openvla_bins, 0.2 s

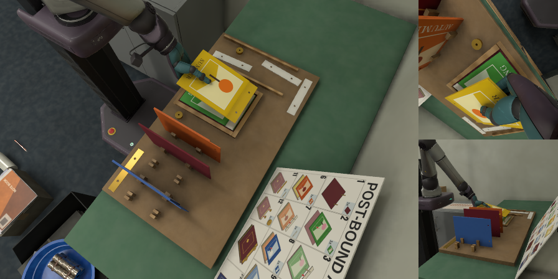R -9 -170 696, 91 42 2, -17 31 93, 1, tips 16 39 124, 21 54 126, 4 54 125, -12 54 121, -27 52 109. Base. Camera 702, -4 -34 -94

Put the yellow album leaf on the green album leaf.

128 130 131 133 130 129 0 128 128 128 128 128 128 128 128 128 128 128 128 128 128 128 128 128 128
